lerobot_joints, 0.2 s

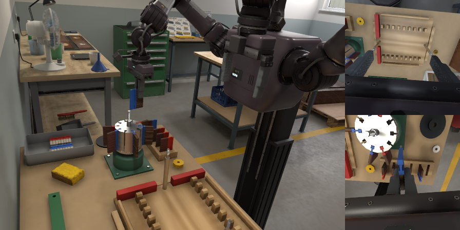R joints 135 31 -129 105 -67 33 -31, 479 -163 255, 0 0 -100, 16 -99 0, 7. L joints -3 146 35 115 -78 60 143, 375 238 424, 0 0 -100, 0 100 0, 110. Torso joints 780. Base. Camera 812 688 609, -45 -79 -43, -89 46 9
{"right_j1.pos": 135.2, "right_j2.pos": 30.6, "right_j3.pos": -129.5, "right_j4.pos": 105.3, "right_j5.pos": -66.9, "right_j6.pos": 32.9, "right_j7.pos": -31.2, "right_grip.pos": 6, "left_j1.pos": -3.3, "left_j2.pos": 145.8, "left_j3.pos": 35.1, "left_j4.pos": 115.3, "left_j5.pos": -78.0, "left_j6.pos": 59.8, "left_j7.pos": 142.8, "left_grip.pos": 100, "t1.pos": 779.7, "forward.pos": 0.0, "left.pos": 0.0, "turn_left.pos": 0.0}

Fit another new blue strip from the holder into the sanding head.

{"right_j1.pos": 135.6, "right_j2.pos": 28.2, "right_j3.pos": -130.6, "right_j4.pos": 103.0, "right_j5.pos": -65.6, "right_j6.pos": 34.2, "right_j7.pos": -52.9, "right_grip.pos": 0, "left_j1.pos": -3.2, "left_j2.pos": 145.9, "left_j3.pos": 35.1, "left_j4.pos": 115.1, "left_j5.pos": -78.1, "left_j6.pos": 59.9, "left_j7.pos": 142.6, "left_grip.pos": 100, "t1.pos": 778.7, "forward.pos": 0.0, "left.pos": 0.1, "turn_left.pos": 0.0}
